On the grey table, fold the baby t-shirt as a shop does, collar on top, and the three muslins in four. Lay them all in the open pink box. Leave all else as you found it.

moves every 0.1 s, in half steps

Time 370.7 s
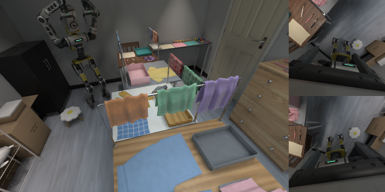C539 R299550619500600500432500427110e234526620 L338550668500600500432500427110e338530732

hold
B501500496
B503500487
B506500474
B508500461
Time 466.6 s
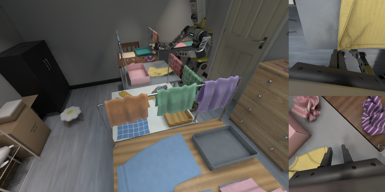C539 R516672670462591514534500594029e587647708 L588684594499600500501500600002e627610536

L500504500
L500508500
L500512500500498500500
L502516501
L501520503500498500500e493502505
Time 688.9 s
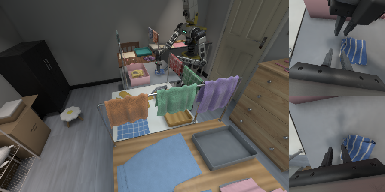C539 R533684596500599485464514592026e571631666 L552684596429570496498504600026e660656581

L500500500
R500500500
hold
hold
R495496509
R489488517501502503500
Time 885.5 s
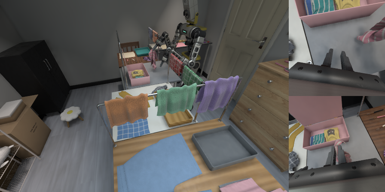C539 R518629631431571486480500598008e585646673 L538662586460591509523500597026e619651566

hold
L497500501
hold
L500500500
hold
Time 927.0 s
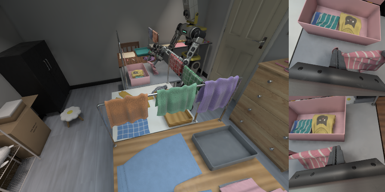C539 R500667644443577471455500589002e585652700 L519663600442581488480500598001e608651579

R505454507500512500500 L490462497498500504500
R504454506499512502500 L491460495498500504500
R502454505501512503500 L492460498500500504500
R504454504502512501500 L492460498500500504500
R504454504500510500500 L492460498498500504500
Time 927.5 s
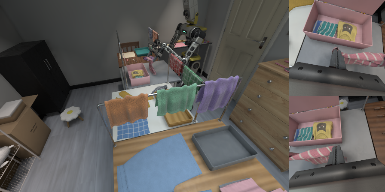C539 R501654646439576478465499594002e582651696 L516652600439579488480500598001e603648579

R504452506499510502500 L492458498498500504500
R504454506499510502500 L492458498498500504500
R502454505499510502500 L492458498500500504500
R502454505499510502500 L492458498500500504500
R503458504501510503500 L492460498498500504500
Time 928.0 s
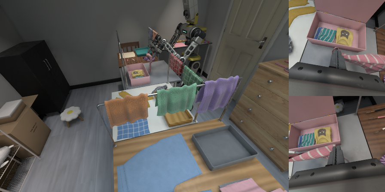C539 R502640647436575483474500597002e578648692 L514640599436576487480500598001e598645579

R503464504502508501500 L495466497498500504500
R503470504500506500500 L495472497
R503476504499506502500 L496478498499500502500
R502484501 L496484500
R500492500 L498490499499500502500
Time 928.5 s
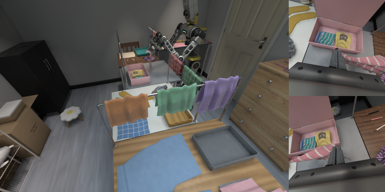C539 R503633648434574487480500598002e575645689 L513633599435574486480500598001e594642580

hold
hold
R500500500
hold
hold
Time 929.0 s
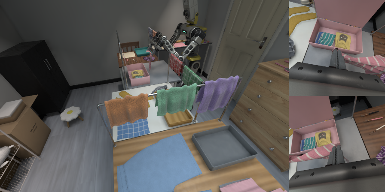C539 R503632648434574487480500598002e575645688 L513632599434574486480500598001e594642580

hold
hold
hold
hold
hold
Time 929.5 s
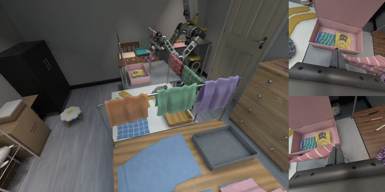C539 R503632648434574487480500598002e575645688 L513632599434574486480500598001e594642580

hold
hold
hold
hold
hold
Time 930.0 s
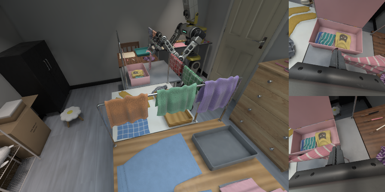C539 R503632648434574487480500598002e575645688 L513632599434574486480500598001e594642580

hold
hold
hold
hold
hold
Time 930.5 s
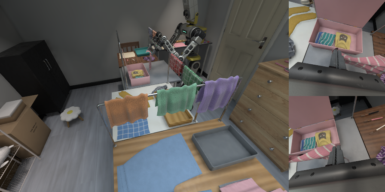C539 R503632648434574487480500598002e575645688 L513632599434574486480500598001e594642580

hold
hold
hold
R497502501499500502500
R496504503499500506500 L501504498
R494510504498500513500 L503506499
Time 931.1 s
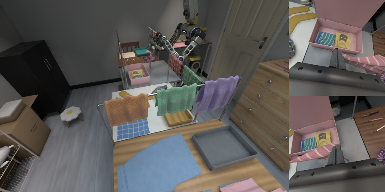C539 R502633648432572486480500598002e576646689 L513633599434574486480500598001e594642580

R490514502498502517500 L504508497499500502500
R490516502497502519500 L504510496
R490516502497500519500 L504510496499498502500
R489518504497500519500 L506510496
R488518505496500521500 L504510496499500502500
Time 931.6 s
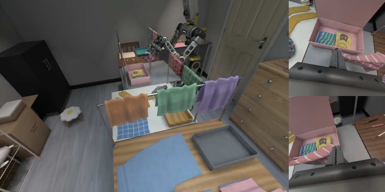C539 R500637648421560485480499598002e583651695 L514635599433573486480500598001e596644579

R489516504496500521500 L504510496
R488516505497500519500 L505510494
R488518505497500519500 L505510494499498502500
R487516507497502519500 L504510493
R489512508498502513500 L504508493
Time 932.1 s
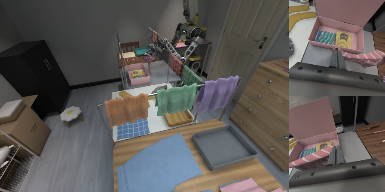C539 R497642648412544482479500598002e590655701 L515638598432572487480499598001e600646578

R492510507500502509500
hold
L502500492497498501500
hold
hold
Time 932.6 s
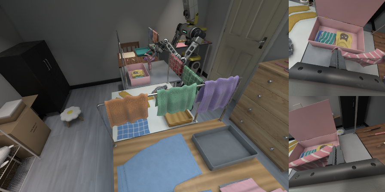C539 R497643648410540481479500598002e592655702 L515638598431571487480499598000e600646578

hold
hold
hold
R496504507 L501502494
R496508507 L502504496
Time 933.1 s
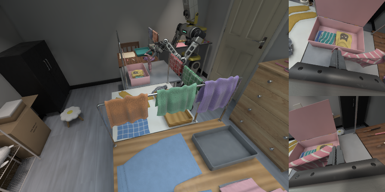C539 R497643648410540481479500598002e592655702 L515639598431571486480499598001e600646578

R500514504 L502506496
R503520504 L503508499
R505526503 L504510500499498497500e503500495
R509530500501502498500 L508512502
R513530502502502496500 L510514503499500497500
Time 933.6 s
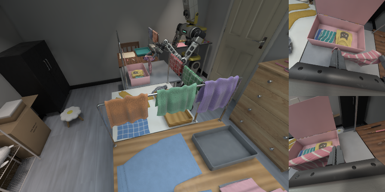C539 R499649647411541481480500598002e595656703 L517642600432572486480499598001e602647578

R516526504 L513514502499500497500
R520522505502502496500 L515512501499500497500
R523516507503502495500 L520512501500498496500
R528514507503502495500 L526512502498498495500
R531514509501500494500 L529510504498500495500
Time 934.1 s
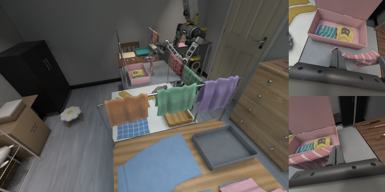C539 R505654648412544482480500598002e601658704 L522645601435574486480500598001e605649578

R533512510502500492500 L533510506500500496500
R535510511503502490500e517502511 L536512505501500494500
R536512509503502490500 L536512505501500494500
R536512509503500490500 L536512505501498494500
R536512509503500490500 L536512505499498493500
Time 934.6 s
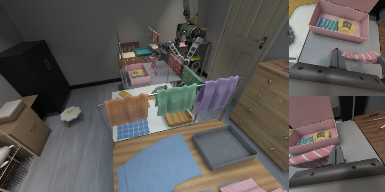C539 R515657651416552483480500598002e606659707 L531648603438578487480500598001e610652578

R533514510503502490500 L533512506499500493500
R531514509504502488500 L531514505502500492500
R532514507504500488500 L531516505502500492500
R532514507503500486500 L531516505500500491500
R531514509503502486500 L531516505500500491500
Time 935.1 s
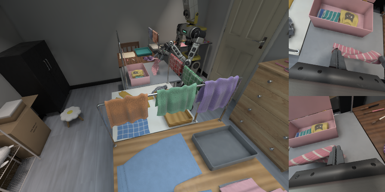C539 R524660652422561484480500598002e611659708 L540652605444582489480500598001e615654579

R529514508505502487500 L531516505501500494500
R528512507505500487500 L529516504501500494500
R524510505503500486500 L523512503501498494500
R518510505503500490500 L519510503501498494500
R512508504502500492500 L513506502500500496500
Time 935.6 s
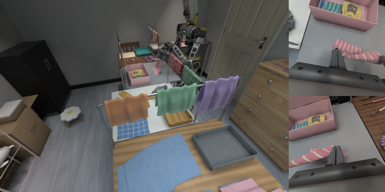C539 R530663654429569485480500598002e614659707 L546656606449585490479500598001e619655579

R507504504 L509504500
R503502504501502498500
hold
hold
hold
R500496500
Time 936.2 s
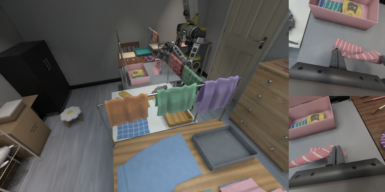C539 R531664654430570486480500598002e615659707 L547656606449585490480500598001e620655579

R501490498 L502498496
R502482496 L501498494
R502478496 L501498494
R502476496 L501496494
R504476497 L503496495
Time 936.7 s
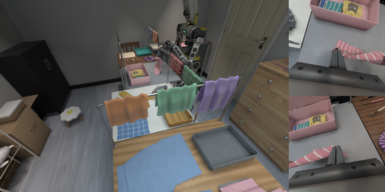C539 R532658653430570486480500598002e613659704 L547655605449585490480500598001e620655579

R504474496 L503496495
R503474495 L504496493
R503476495e480498490 L502496492
R502478496e482498491 L501498494
R502482496 L502498496
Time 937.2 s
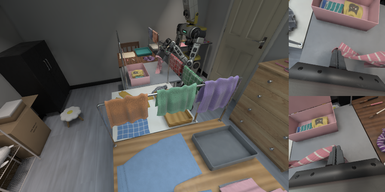C539 R533652652430570486480500598002e609659701 L548654603449585490480500598001e620655578

R501486498
L501500498
hold
R500500500
hold
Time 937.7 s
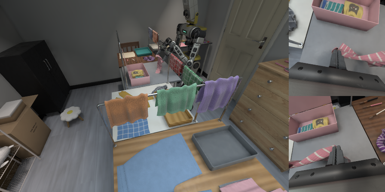C539 R533650651430570486480500598002e608659699 L548654603449585490480500598001e620655578

hold
hold
hold
hold
hold
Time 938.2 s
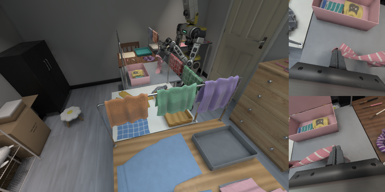C539 R533651651430570486480500598002e608659699 L548654603449585490480500598001e620655578

hold
hold
hold
hold
hold
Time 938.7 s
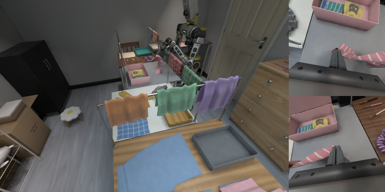C539 R533651651430570486480500598002e608659699 L548654603449585490480500598001e620655578

hold
hold
hold
hold
hold
hold
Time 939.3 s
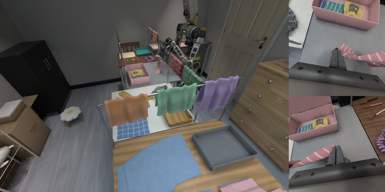C539 R533651651430570486480500598002e608659699 L548654603449585490480500598001e620655578

hold
hold
hold
hold
R496498498502498501500 L496494498
R490492497502494501500 L491486495
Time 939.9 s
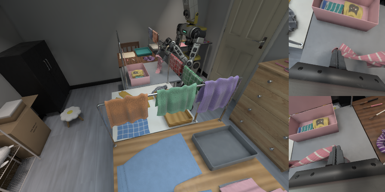C539 R533650651430570486479499598002e608659699 L547653603449585490480500598001e620655578

R481486493503488504500 L484476492499500502500
R473480486504482506500 L479466489498500504500
R468478484504478506500 L473460486498500504500e457482492
R463476484503476508500 L467458486498500504500e445462450
R462480483504476509500 L466462483498500504500e448458443
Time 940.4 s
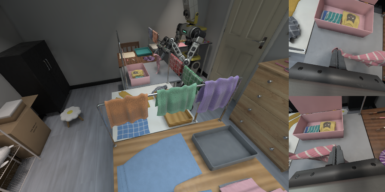C539 R524644647430566474461495592002e599657700 L540643600446583488480500598001e609650573

R463484484504474509500 L467470481500500504500e463472470
R465490485504474511500 L466478483e475484492
R466496487502474510500 L465484485499500502500e479486496
R466498487502474510500 L465488485
R466498487502476510500 L465490485499500502500
